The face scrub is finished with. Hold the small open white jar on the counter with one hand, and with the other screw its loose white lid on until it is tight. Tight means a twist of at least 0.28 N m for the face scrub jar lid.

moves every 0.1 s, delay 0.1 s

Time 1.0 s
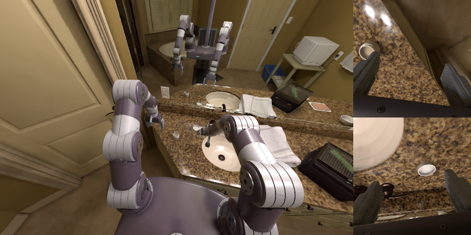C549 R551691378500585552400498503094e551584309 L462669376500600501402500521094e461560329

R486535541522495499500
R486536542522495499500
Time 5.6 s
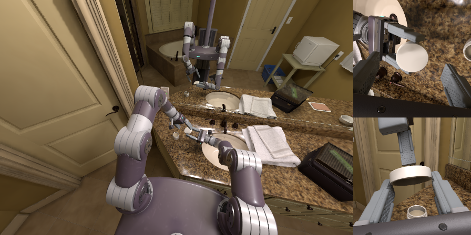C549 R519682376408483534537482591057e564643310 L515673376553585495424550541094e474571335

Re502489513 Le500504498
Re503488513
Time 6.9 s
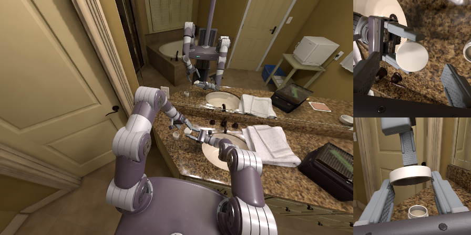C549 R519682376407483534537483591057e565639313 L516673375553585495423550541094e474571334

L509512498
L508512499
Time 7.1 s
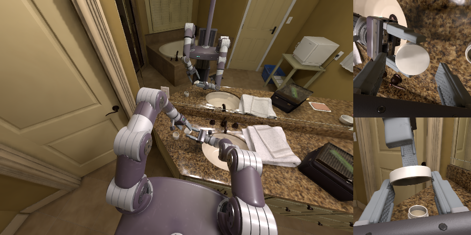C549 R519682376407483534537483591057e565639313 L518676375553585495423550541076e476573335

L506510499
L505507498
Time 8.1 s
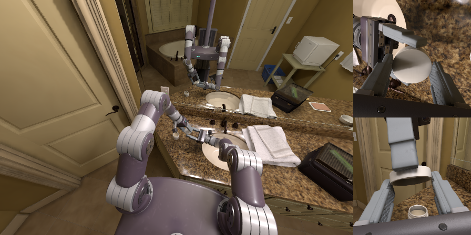C549 R519682376407483534537482591076e565639313 L520679375552585495423550540057e478576336

hold
R500499499500500500518
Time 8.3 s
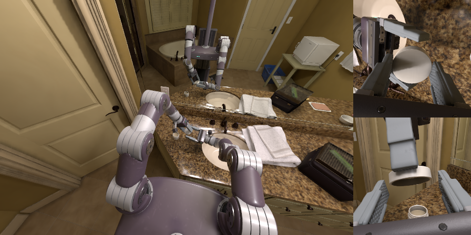C549 R519682376407483534537482591076e565639313 L520679375552585495423549540057e478576336

R505503498500501500500
R507510498498503498500
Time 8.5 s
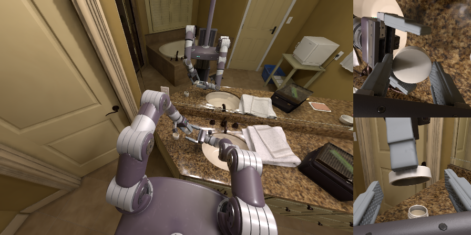C549 R519682376407483534537482591094e565639313 L520679375552585495423549540057e478576336

R494524504490513493500
R477536512481523487500 L498499500499497501500
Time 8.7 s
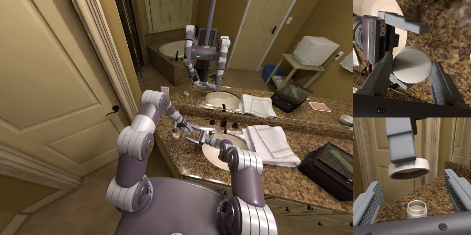C549 R519687377410489542543486589094e564639312 L520680375552585495423549540057e477576336

R460542518476530482500 L489502503494485505500
R453541518474532481500 L479505506488471510500
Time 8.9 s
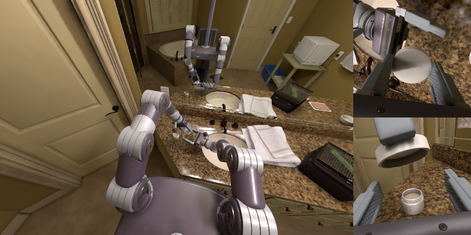C549 R511696381421508561560495580094e555632311 L518680376550587496418548531057e477576336

R461532512479525484500 L471507510485458514500
R475519506486516490500 L468509512484450516500
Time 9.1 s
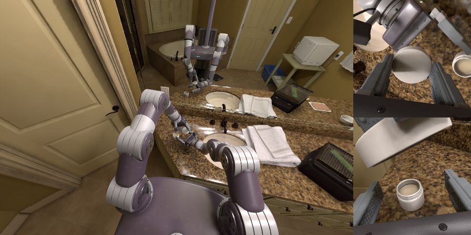C549 R503704384436528572574499567094e545627310 L513682378542591500409542500057e477575336

R489508502493508495500 L468509513486446515500
R498502499497503498500 L468509513489445514500
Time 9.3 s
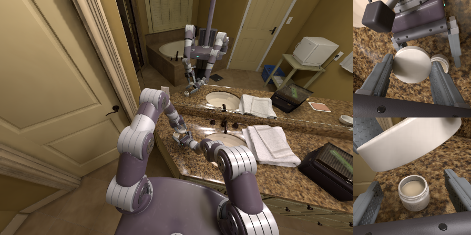C549 R501706385442534574578500562094e541626310 L506684381531595504413530460057e477574337

L468508512493444513500
L468507512496445512500
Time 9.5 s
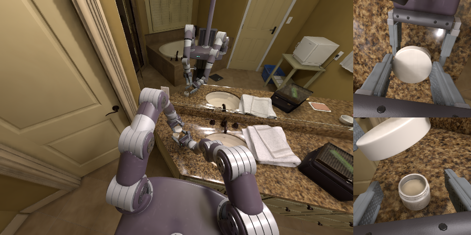C549 R500706385442535574579500562094e540625309 L498686384520598508435519427057e476574337

L473505509498454510500
L480503507500467507500
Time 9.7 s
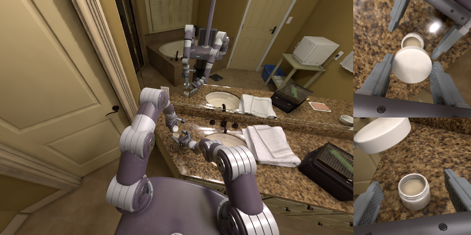C549 R500706385442535574579500562094e541625309 L493687386510599511463514408057e477575338

L490502503501483504500
hold
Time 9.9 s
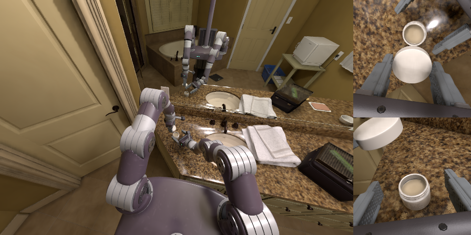C549 R500706385442535574579500562094e541625309 L490688387505599513477514404057e477576338

L500499499
hold
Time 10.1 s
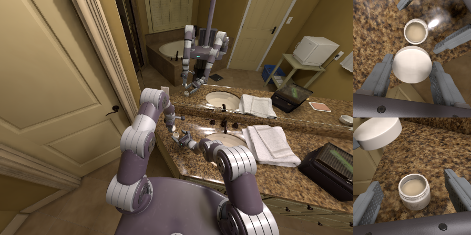C549 R500706385442535574579500562094e541625309 L490688387504599513477514404057e477576338

L500499499500499500500
hold
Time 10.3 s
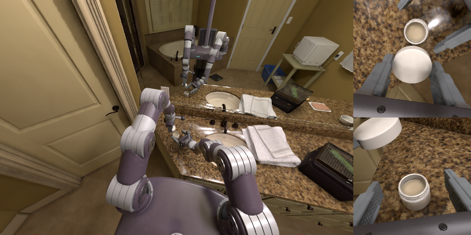C549 R500706385442535574579500562094e541625309 L490688387504599513478514404057e477576338

hold
R500498498
hold
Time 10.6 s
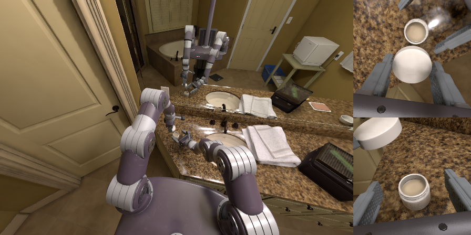C549 R500706385442535574579500562094e541625309 L490688387504599513478514403057e477576338

hold
hold
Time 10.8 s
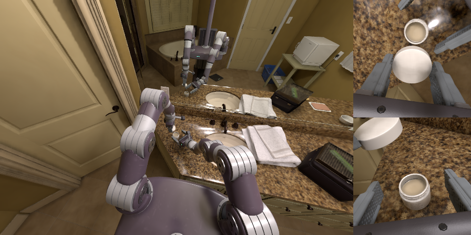C549 R500706385442535574579500562094e541625309 L490688387504599513478514403057e477576338

R499505501 L501502498499494500500
R498513503500500500480 L503507497497486499500
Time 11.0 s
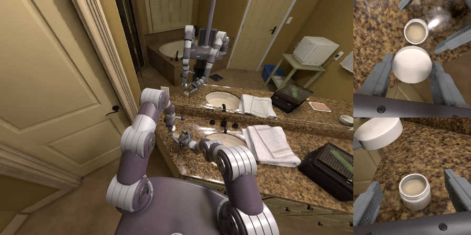C549 R500706385442535574579500562094e540626310 L490688387504599513481513403057e477576338

R496520504 L504514496495476499500
R495522505 L505519496494468499500
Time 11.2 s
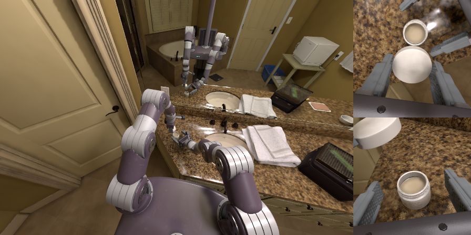C549 R499711387442535574579500562074e540631310 L491691387503600509498509400057e478579340

R496520504 L506521496494464500500
R497516503 L506520495494465500500
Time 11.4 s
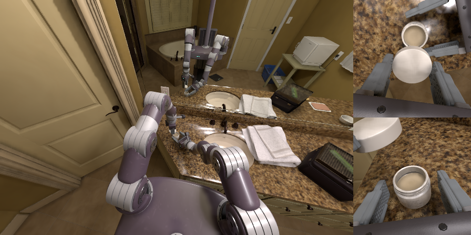C549 R498715388442535574579500562074e539636310 L492696386501600505524504403057e480584341

R498510502 L505516495496472501500
R499506500500500500460 L503510496497481501500
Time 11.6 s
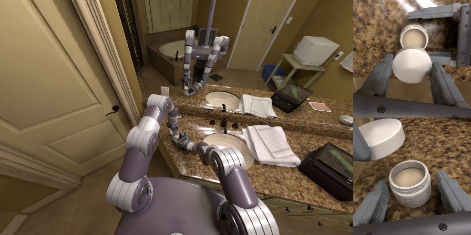C549 R497718388442535574579500562074e539639310 L493700385500600501545501411057e481588342

R500502500500500500460 L502504497499490500500
R500501498500501500490 L501500499
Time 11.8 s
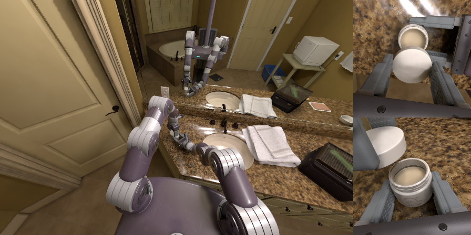C549 R497718389442535574579500562055e539640310 L493701385500600500552500415057e481589343

R500501498500501499490 L500500499500500500500
R500501498500500499490
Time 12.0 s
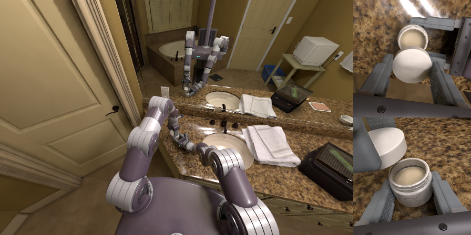C549 R497718389443534574579500561055e539640310 L493701385500600500553500415057e481589343

hold
hold
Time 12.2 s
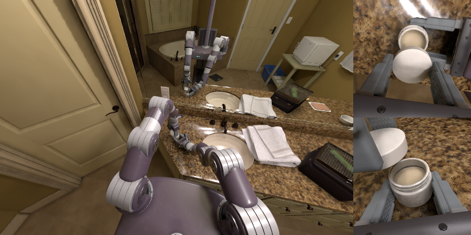C549 R497718389442534574579500561055e539640310 L493701385500600500552500415057e481589343

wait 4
L504502502
L508506505
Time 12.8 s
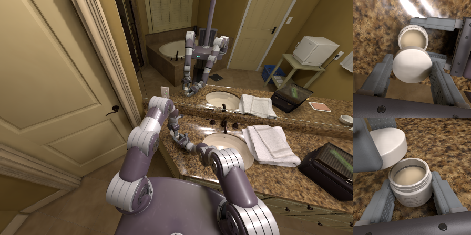C549 R497718389442534574579500561055e539640310 L494701385500600500552500415057e481590343

L510511507
L510514507500499500500
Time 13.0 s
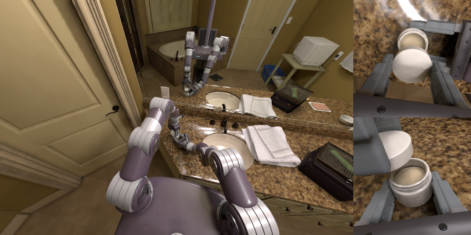C549 R497718389442534574579500561055e539640310 L496703387500600500552500415057e483594344

L507512505500497500500
L503509502501494500500
